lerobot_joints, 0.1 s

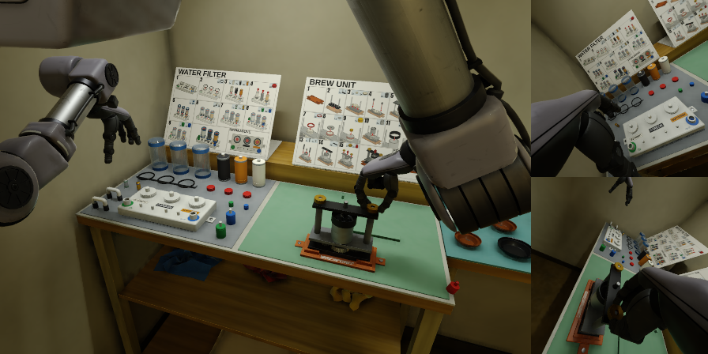R joints 1 35 90 67 -75 -67, 417 -391 156, -1 -1 -100, 46 89 -2, 19, tips 14 30 124, 22 65 125, 5 63 124, -11 40 61, -27 38 55. L joints -5 -12 117 -9 -74 -5, 436 224 236, 0 0 -100, -100 0 0, 96, tips 15 12 123, 26 -105 124, 5 -106 125, -16 -106 122, -40 -102 103. Torso joints 720. Base. Camera -264 -261 569, 87 15 -47, 18 -98 1
{"right_j1.pos": 0.8, "right_j2.pos": 34.6, "right_j3.pos": 90.1, "right_j4.pos": 67.5, "right_j5.pos": -75.3, "right_j6.pos": -66.9, "right_grip.pos": 20, "right_thumb_x.pos": 14.0, "right_thumb_y.pos": 29.9, "right_thumb_z.pos": 123.7, "right_index_x.pos": 22.1, "right_index_y.pos": 65.2, "right_index_z.pos": 125.0, "right_middle_x.pos": 5.0, "right_middle_y.pos": 62.8, "right_middle_z.pos": 124.4, "right_ring_x.pos": -11.4, "right_ring_y.pos": 40.1, "right_ring_z.pos": 60.9, "right_little_x.pos": -27.1, "right_little_y.pos": 37.7, "right_little_z.pos": 55.5, "left_j1.pos": -5.4, "left_j2.pos": -11.5, "left_j3.pos": 117.0, "left_j4.pos": -8.7, "left_j5.pos": -74.2, "left_j6.pos": -5.4, "left_grip.pos": 100, "left_thumb_x.pos": 15.0, "left_thumb_y.pos": 12.0, "left_thumb_z.pos": 123.1, "left_index_x.pos": 25.9, "left_index_y.pos": -105.4, "left_index_z.pos": 124.4, "left_middle_x.pos": 5.0, "left_middle_y.pos": -106.2, "left_middle_z.pos": 125.3, "left_ring_x.pos": -16.1, "left_ring_y.pos": -106.3, "left_ring_z.pos": 121.7, "left_little_x.pos": -39.7, "left_little_y.pos": -102.0, "left_little_z.pos": 103.2, "t1.pos": 720.2, "forward.pos": 0.0, "left.pos": 0.0, "turn_left.pos": 0.0}

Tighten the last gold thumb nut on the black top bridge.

{"right_j1.pos": -8.6, "right_j2.pos": 33.9, "right_j3.pos": 99.6, "right_j4.pos": 54.6, "right_j5.pos": -58.6, "right_j6.pos": -37.4, "right_grip.pos": 4, "right_thumb_x.pos": 16.5, "right_thumb_y.pos": 40.7, "right_thumb_z.pos": 121.2, "right_index_x.pos": 21.2, "right_index_y.pos": 59.3, "right_index_z.pos": 123.6, "right_middle_x.pos": 5.0, "right_middle_y.pos": 57.6, "right_middle_z.pos": 122.5, "right_ring_x.pos": -11.4, "right_ring_y.pos": 40.1, "right_ring_z.pos": 59.3, "right_little_x.pos": -27.1, "right_little_y.pos": 38.2, "right_little_z.pos": 53.5, "left_j1.pos": -5.4, "left_j2.pos": -11.6, "left_j3.pos": 117.0, "left_j4.pos": -8.9, "left_j5.pos": -74.2, "left_j6.pos": -5.4, "left_grip.pos": 100, "left_thumb_x.pos": 15.0, "left_thumb_y.pos": 12.0, "left_thumb_z.pos": 123.1, "left_index_x.pos": 25.9, "left_index_y.pos": -105.4, "left_index_z.pos": 124.4, "left_middle_x.pos": 5.0, "left_middle_y.pos": -106.2, "left_middle_z.pos": 125.3, "left_ring_x.pos": -16.1, "left_ring_y.pos": -106.3, "left_ring_z.pos": 121.7, "left_little_x.pos": -39.7, "left_little_y.pos": -102.0, "left_little_z.pos": 103.2, "t1.pos": 720.1, "forward.pos": -0.1, "left.pos": 0.2, "turn_left.pos": 0.0}
